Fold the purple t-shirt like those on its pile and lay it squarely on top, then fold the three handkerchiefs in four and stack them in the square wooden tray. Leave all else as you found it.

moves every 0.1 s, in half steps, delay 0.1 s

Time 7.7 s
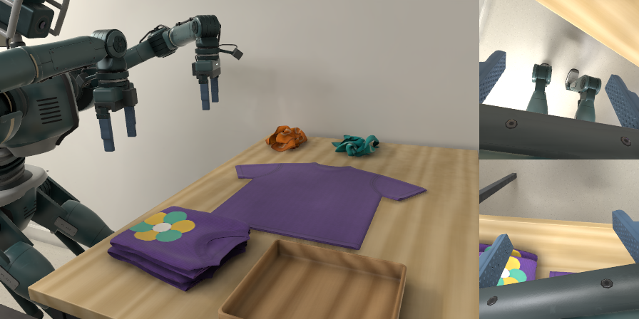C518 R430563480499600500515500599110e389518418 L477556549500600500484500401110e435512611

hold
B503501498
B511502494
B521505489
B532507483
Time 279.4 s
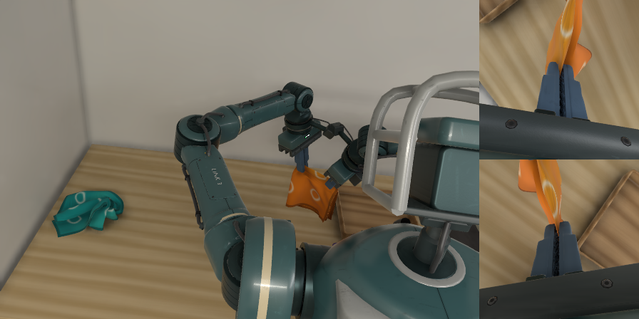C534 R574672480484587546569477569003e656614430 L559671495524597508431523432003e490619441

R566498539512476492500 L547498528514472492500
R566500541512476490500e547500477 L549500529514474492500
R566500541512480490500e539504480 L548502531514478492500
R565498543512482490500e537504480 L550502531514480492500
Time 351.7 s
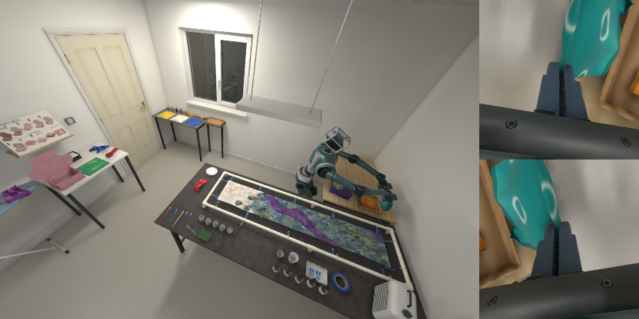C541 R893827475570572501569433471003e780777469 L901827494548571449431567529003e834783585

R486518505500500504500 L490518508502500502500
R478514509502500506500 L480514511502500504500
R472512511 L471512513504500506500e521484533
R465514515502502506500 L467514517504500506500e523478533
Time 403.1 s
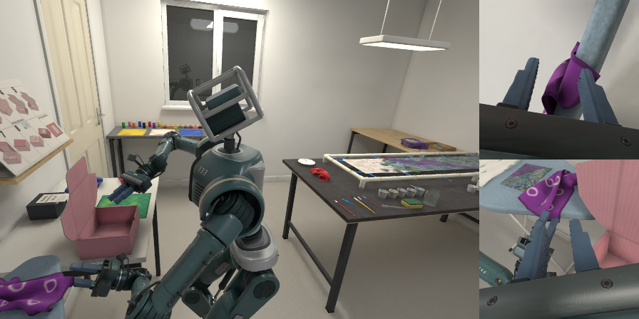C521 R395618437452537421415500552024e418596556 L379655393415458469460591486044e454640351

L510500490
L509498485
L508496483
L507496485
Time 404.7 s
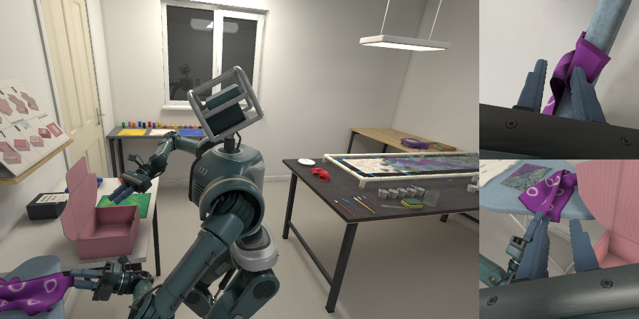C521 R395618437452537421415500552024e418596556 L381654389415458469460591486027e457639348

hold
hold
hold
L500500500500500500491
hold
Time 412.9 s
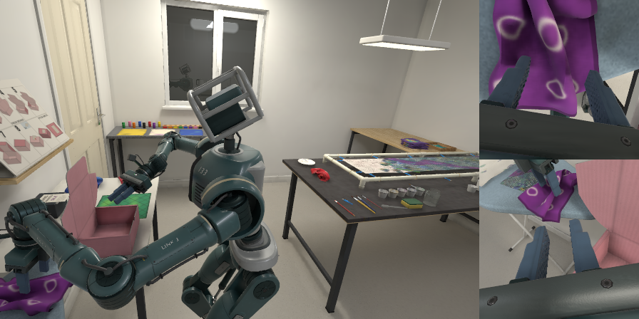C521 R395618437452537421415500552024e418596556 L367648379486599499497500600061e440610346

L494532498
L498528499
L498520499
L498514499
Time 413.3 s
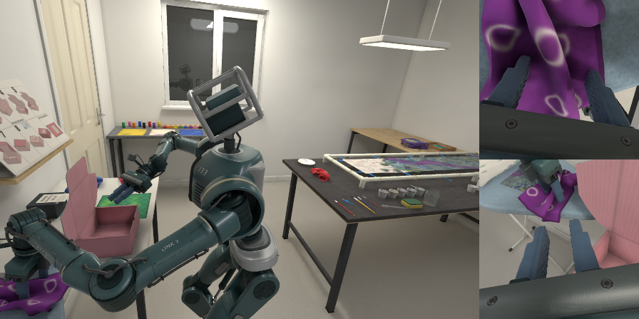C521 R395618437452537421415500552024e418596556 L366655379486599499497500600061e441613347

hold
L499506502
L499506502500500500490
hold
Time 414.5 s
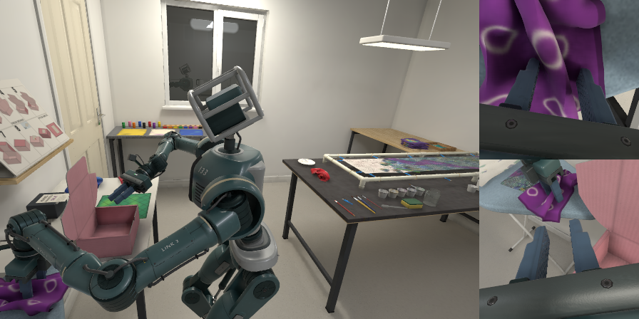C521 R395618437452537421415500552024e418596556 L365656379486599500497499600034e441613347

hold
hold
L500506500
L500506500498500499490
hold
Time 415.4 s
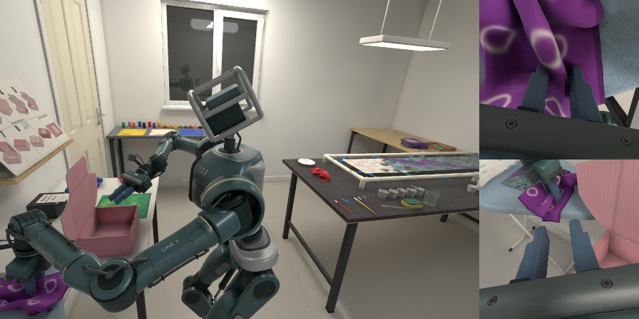C521 R395618437452537421415500552024e418596556 L365656379486599500497499600014e440613347

hold
hold
L501504496500498500495
hold
L500502497498500499494
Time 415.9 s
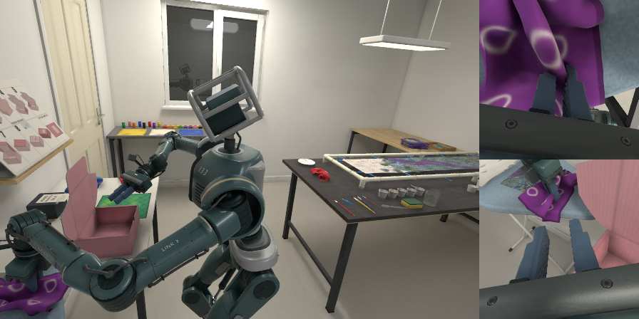C521 R395618437452537421415500552024e418596556 L365656379486599500497499600006e441613347

hold
hold
hold
hold
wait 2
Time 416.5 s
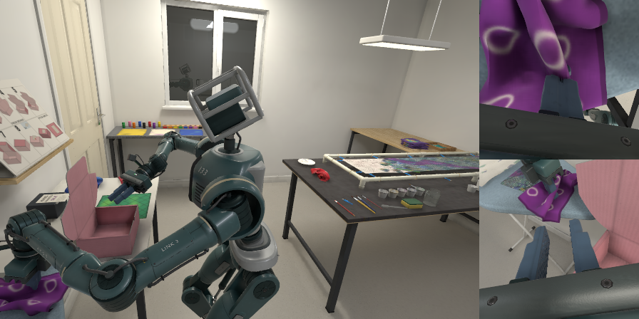C521 R395618437452537421415500552024e418596556 L365656379487599500497500600000e440613348

hold
L502480501
L503460500
L504450501
L508452503
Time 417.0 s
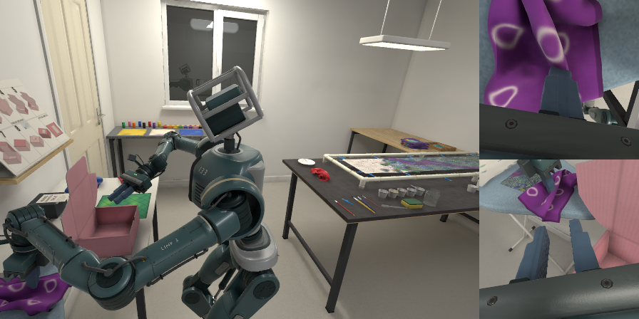C521 R395618437452537421415500552024e418596556 L366649379487599499497500600000e440611347

L510454503
L512456501
L514458501499496504500
L520458503499494507500e509480482
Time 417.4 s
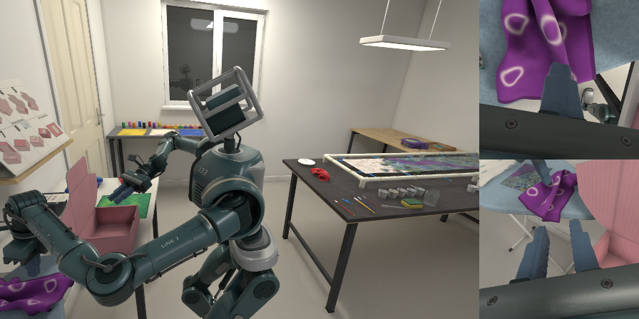C521 R395618437452537421415500552024e418596556 L369639379485599499496500600000e440607346

L526458505499494507500e514482478
L534460506501494506500
L541462506501494506500e521480473
L548462507499494507500e524470468
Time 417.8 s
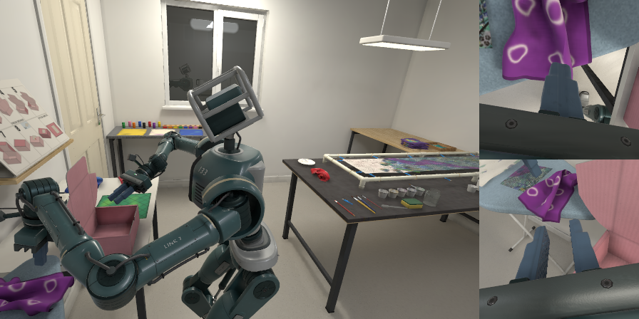C521 R395618437452537421415500552024e418596556 L375632380481598498492500600000e443605342

L555460510498492506500e529464466
L563462511499492504500e529466469
L568464510501494506500e537462465
L573466511501494506500e536466467
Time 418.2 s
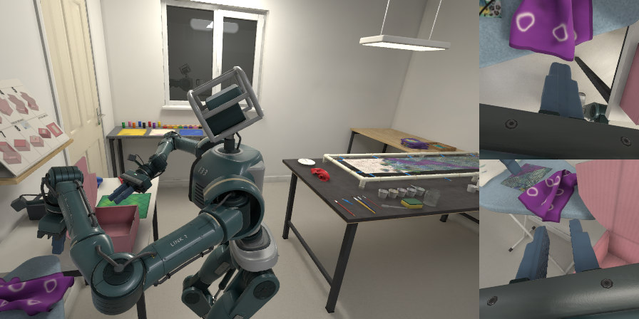C521 R395618437452537421415500552024e418596556 L389623383475597496486500599000e451596333

L577466512501494506500e536466473
L583466514501494506500e537466475
L589468513499494507500e537468478
L586472513499494504500e539460479
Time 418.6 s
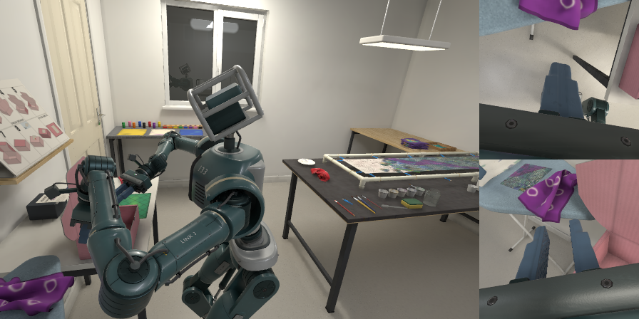C521 R395618437452537421415500552024e418596556 L407615385470595494481500598000e459589327

L555482507499496502500e527466488
L519492502500498500500e511486496
hold
hold
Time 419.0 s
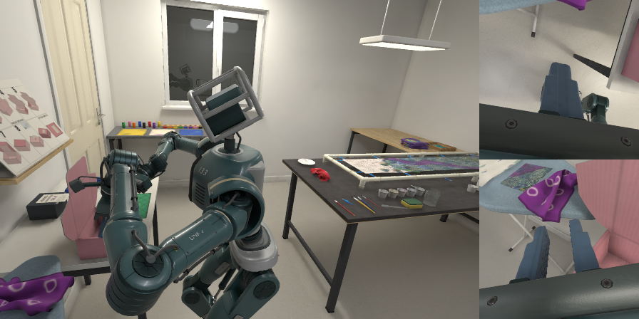C521 R395619437452537421415500552024e418596556 L414613386470595493479500598000e463585326

hold
hold
B500499500
B499496500
B498491500
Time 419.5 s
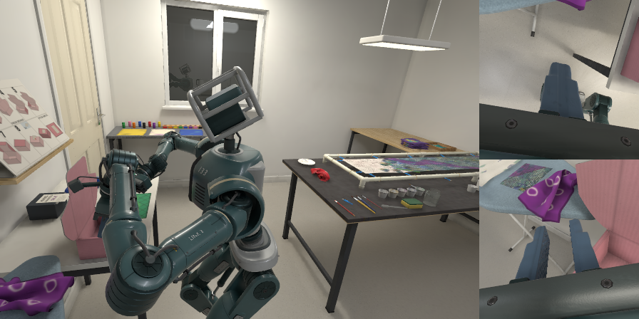C521 R395618437452537421415500552024e418596556 L414613387470595494479500598000e463585326

L500500503 B497485500
B496480500
B495476500
B495472501
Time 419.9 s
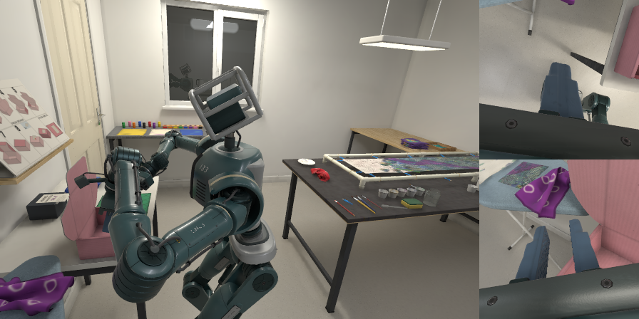C521 R395618445452537421415500552024e418596564 L414613395470595494479500598000e463585334

B494469501
B493466501
B493465500
B493464500
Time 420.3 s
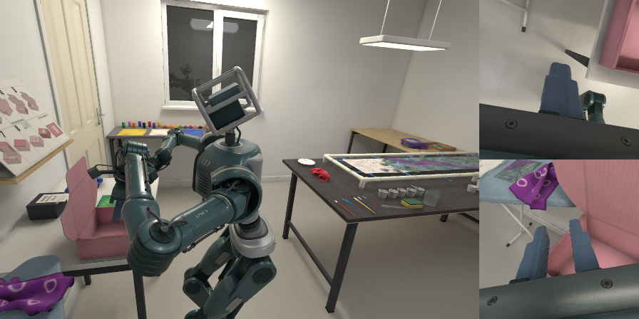C521 R395618460452537421415500552024e418596579 L414613409470595493479500598000e463585349

B493463500
B492462501
B493463501
B493465500
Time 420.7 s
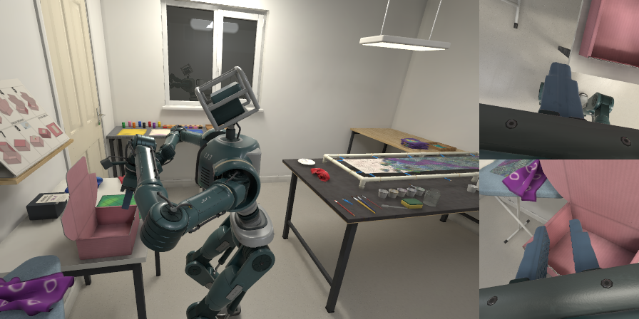C521 R395618476452537421414500552024e418596595 L414613426470595493479500598000e463585365

B493467500
B494470500
B495474501
B496477501
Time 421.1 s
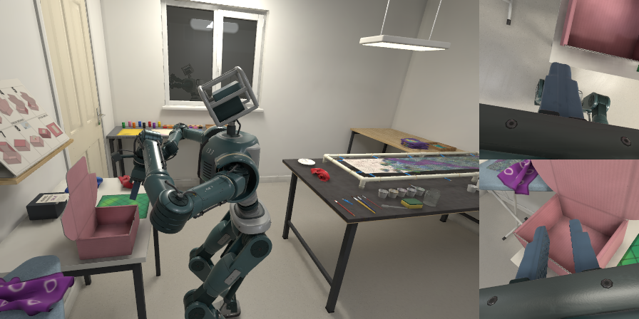C521 R395618489452537421414500552024e418596608 L414613439470595493479500598000e463585378

B496482500
B497486500
B498491500
hold
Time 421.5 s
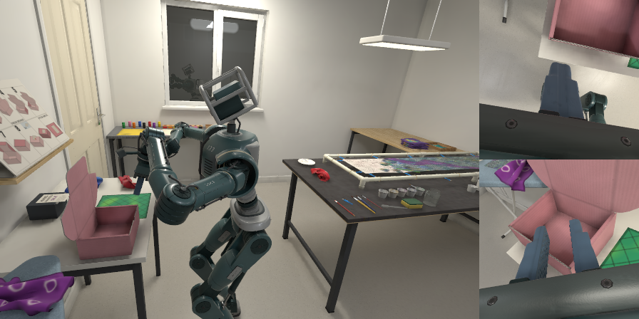C521 R395618496452537421414500552024e417596615 L414613445470595493479500598000e463585385

B500499500
B500497500
B500493500
B501490500
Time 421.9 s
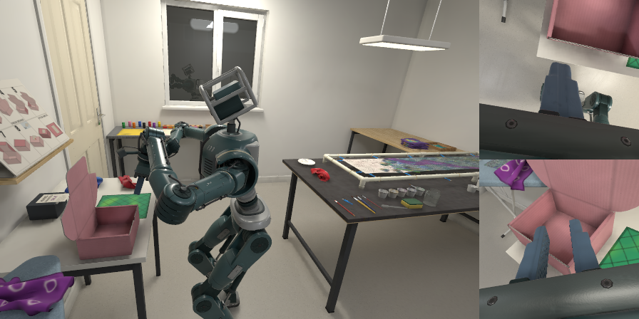C521 R395618497452537421414500552024e417596616 L414613446470595493479500598000e463585386

B501487500
B501484500
B500481499
B501479499
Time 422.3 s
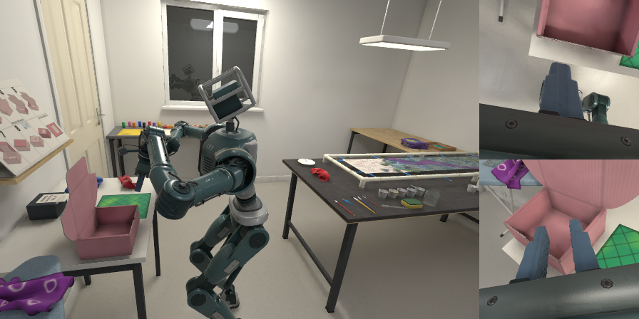C521 R393618503452537421414500552024e416596622 L412613453470595493479500598000e461585393

B501476500
B501474500
B501472500
B501470499
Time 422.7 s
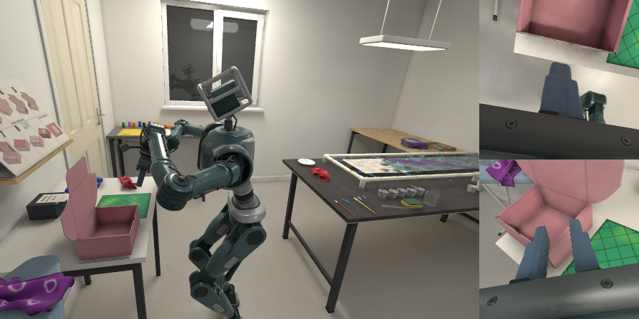C521 R391618514452537421415500552024e413596633 L409613464470595493479500598000e458585403

B501468499
B502466499
B502465500
B502463500
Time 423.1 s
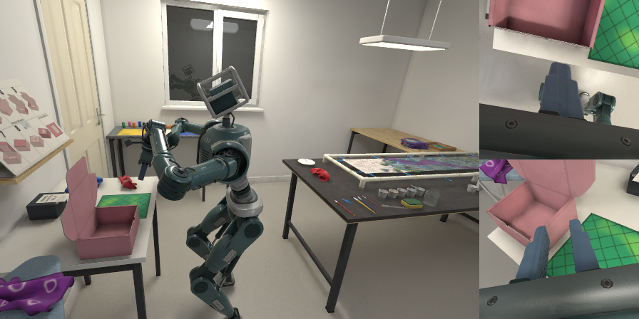C521 R387618528452537421415500552024e410596647 L406613478470595494479500598000e455585417

B501462500
B501461499
B502461499
B502460499
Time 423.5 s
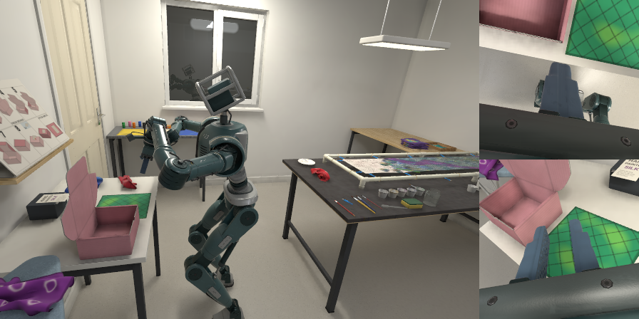C521 R383618545451537421415500552024e406596663 L402613494470595494479500598000e451585434

B502460500
B502460500
B502460499
B501460499
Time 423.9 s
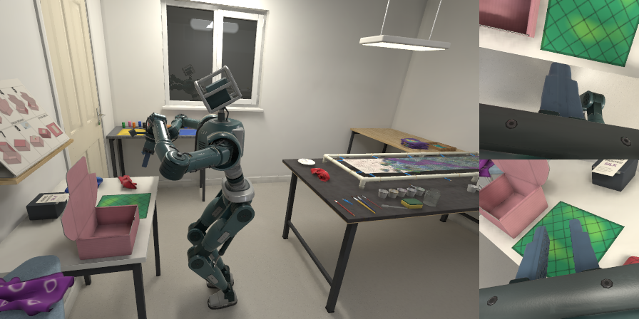C521 R379618562451537421415500552024e402596680 L397613511470595494480500598000e446585451

B501461499
B502462500
B502463500
B502464500
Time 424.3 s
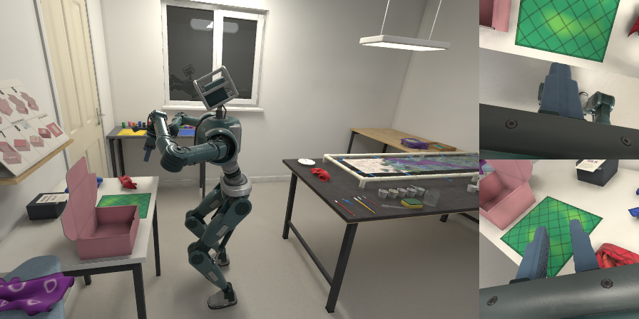C521 R375618578451537421415500552024e398596696 L393613527470595494480500598000e442585467

B501466499
B501468499
B501469499
B501470500
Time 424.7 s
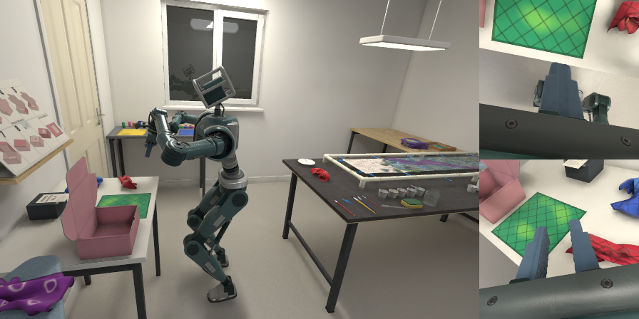C521 R372618592451537421415500553024e395596710 L390613541470595494480500598000e439585480

B501473500
B501476500
B501478499
B501480499
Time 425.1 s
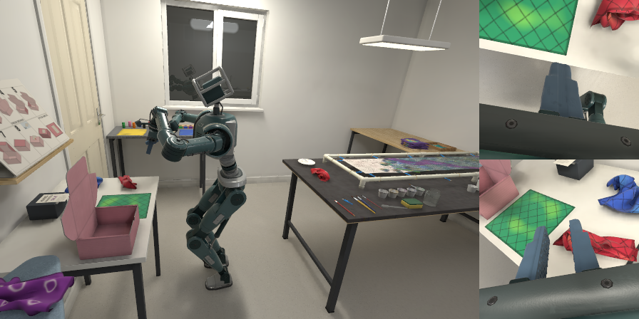C521 R369618602451537421415500553024e393596721 L387613552470595494480500598000e436585491

B501483500
B501486500
B501489500
B500492500
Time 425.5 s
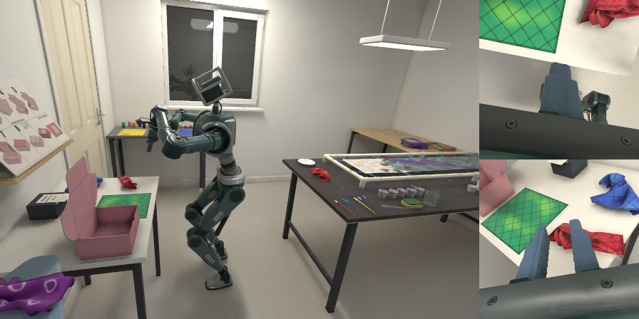C521 R368618609451537421415500553024e391596727 L386613558470595494480500598000e434585497

B500495500
hold
hold
hold
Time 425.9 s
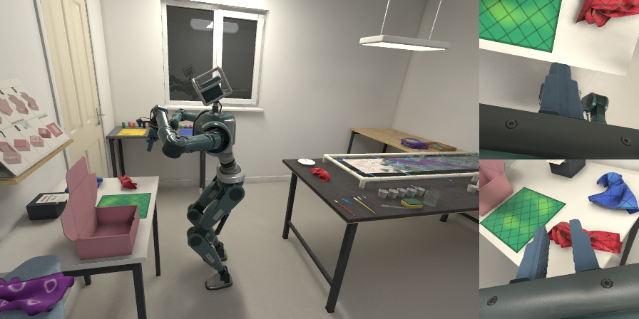C521 R367618610451537421415500553024e391596729 L385613559470595494480500598000e434585498

hold
hold
L469534511500500497500
L437568522501500496500
L426582526502500494500
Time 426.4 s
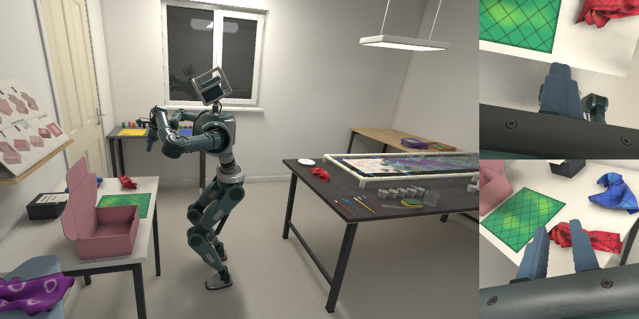C521 R368618610451537421415500553024e391596728 L381618561471595494480500598000e430588501

L432578523502500494500
L438576521502500494500
L443574519501498496500
L447570517501498496500
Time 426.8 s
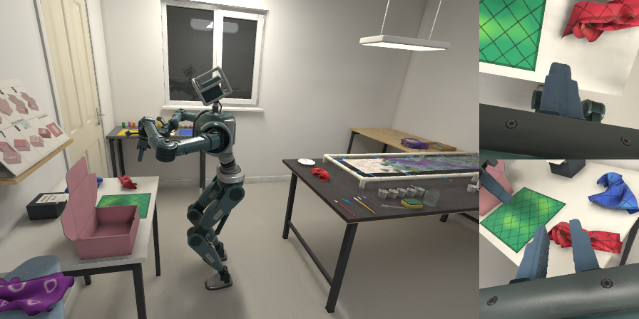C521 R367618610451537421415500553024e391596728 L367634566476597495480500598000e421595507

L453566514501500496500e470520530
L459562511501500496500e478520526
L464560507501500496500
L472558506502500494500
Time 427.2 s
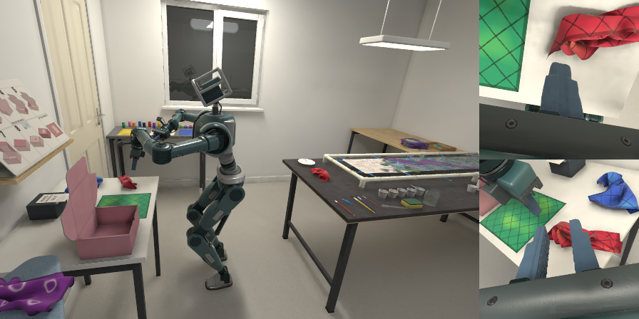C521 R367618610451537421415500553024e391596728 L357648568480598496479500598000e415600513

L480560502502500494500
L483552499
L487550497500500500500
L491546498
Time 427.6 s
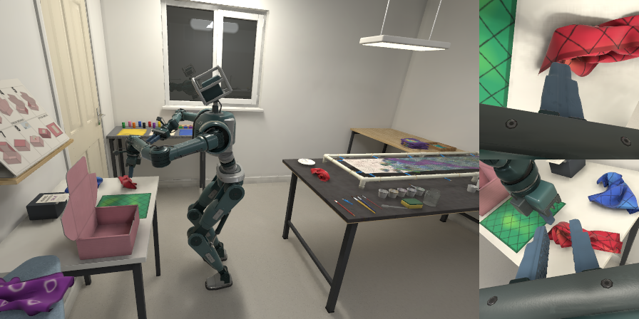C521 R367619610451537421415500553024e391596728 L353659569483598497479500598000e414605515

L494538498
L497524498
hold
hold
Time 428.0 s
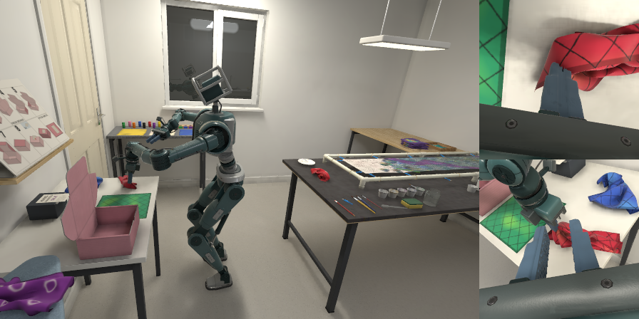C521 R367618610451537421415500553024e391596728 L352667568483598497479500598000e414608516

hold
hold
L502486501
L502472501
L503464502
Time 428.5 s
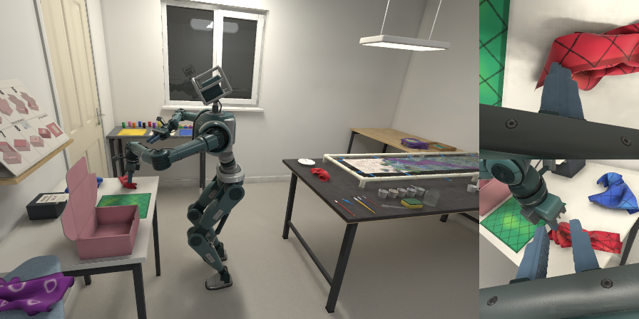C521 R367618610451537421415500553024e391596728 L352664569483598497479500598000e414607516

L507462501500500500510e496474495
L510460500499500502509e504476488
L514454498498500506517e508480486
L521448499498500509500e516480479
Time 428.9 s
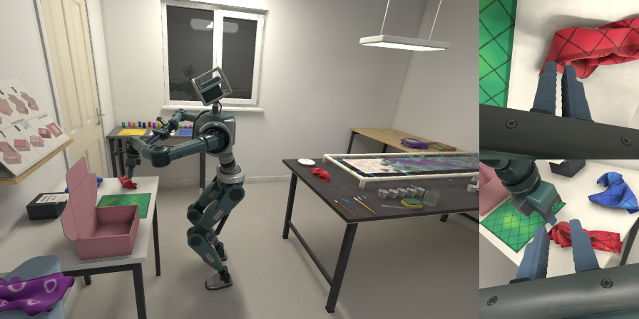C521 R367618610451537421415500553024e391596728 L353657569481598496479500598009e414604515

L528448496498500509512e516476479
L533444493498500509500
L541442493498502509508
L547436491498502509500
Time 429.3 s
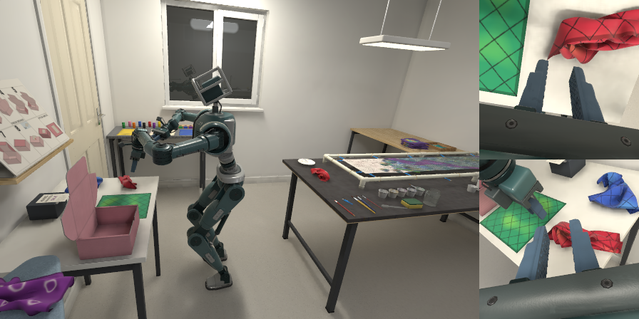C521 R367619610451537421415500553024e391596729 L361643567473596495480500598033e419598509

L553434490498500509509
L560430488498500509500
L564426486498500509509
L569424485498500509500
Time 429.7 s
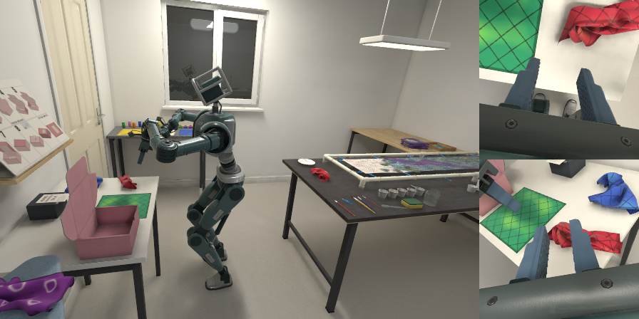C521 R367618610451537421415500553024e391596729 L374628565466594494480500598050e426592503

L568426487498500506500
L545454491498502503500
L515484497
hold
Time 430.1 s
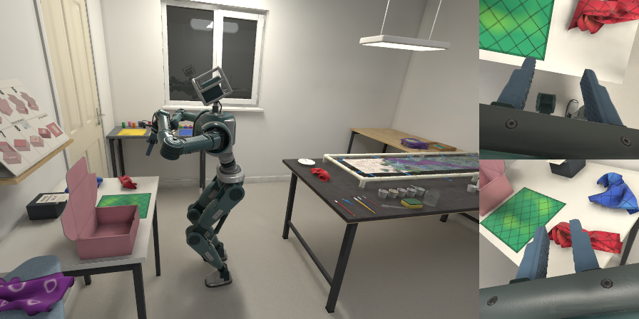C521 R367618610451537421415500553024e391596729 L383618563463593493481500598051e431587500

hold
hold
B501498497
B503494493
B505490487
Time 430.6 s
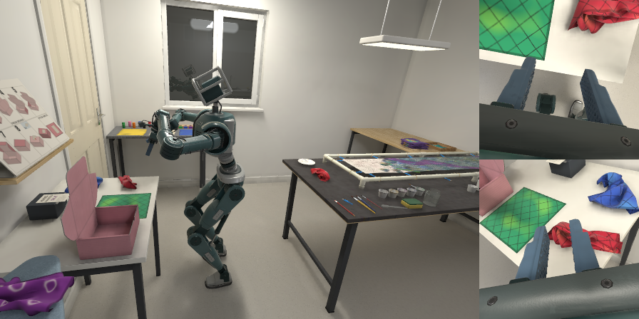C521 R367618610451537421415500553024e391596729 L383618563463593493481500598051e431587500

B507486482
B508482476
B510478472
B511474467
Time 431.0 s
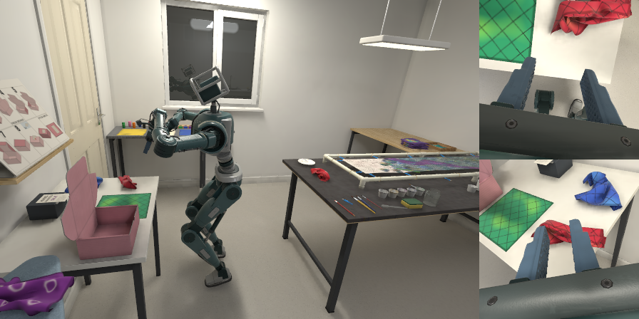C521 R363618621447537424418500557024e393596738 L376618573463593495486500599051e421587508

B513471463
B514469460
B515467457
B515465454
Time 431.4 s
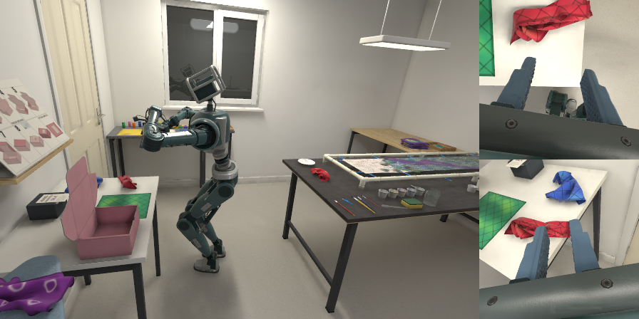C521 R355618647438537431426500567024e401596763 L362618598463593499499500600051e395587531

B516462452
B517461451
B517461450
B517461449
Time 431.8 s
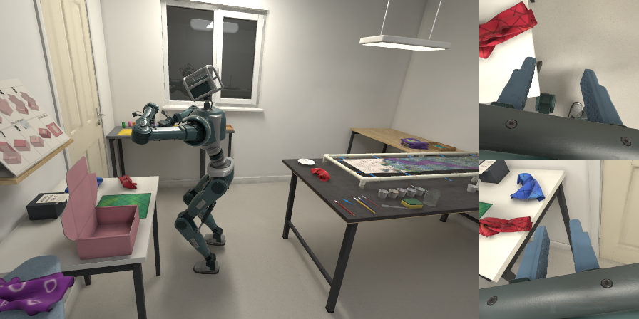C521 R350619679428537441436500577024e412596787 L350618630463593505513500599051e373587558

B517461449
B517461451
B516462452
B515464454
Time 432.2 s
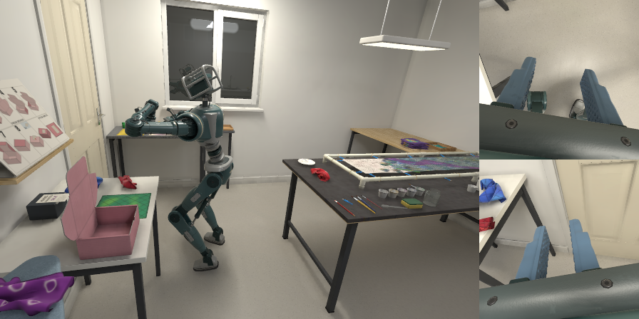C521 R350619713420537452448500586024e427596810 L342618664464593510528500596051e354587589

B515467457
B514469460
B513472464
B511474467
